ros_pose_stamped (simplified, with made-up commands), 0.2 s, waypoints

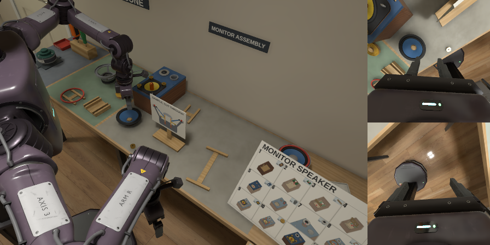R 302 -312 193, 0 0 -100, 0 -100 0, 110. L 412 228 189, 1 1 -100, -27 -96 -1, 44. Base. Camera 213 -673 979, 33 62 -71, 89 -45 2
right_pose: {position: {x: 0.3016, y: -0.3115, z: 0.1930}, orientation: {x: 1.000, y: 0.000, z: -0.001, w: 0.001}}
right_gripper: {position: 0.1100}
left_pose: {position: {x: 0.4122, y: 0.2277, z: 0.1889}, orientation: {x: -0.991, y: 0.137, z: -0.006, w: 0.005}}
left_gripper: {position: 0.0443}
base: {forward: 0.0000, left: 0.0000, turn_left: 0.000}

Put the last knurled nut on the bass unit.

right_pose: {position: {x: 0.3019, y: -0.3120, z: 0.1927}, orientation: {x: 1.000, y: 0.000, z: -0.001, w: 0.001}}
left_pose: {position: {x: 0.3898, y: 0.1716, z: 0.1823}, orientation: {x: -0.991, y: 0.137, z: -0.003, w: 0.002}}
base: {forward: 0.0001, left: 0.0000, turn_left: 0.000}
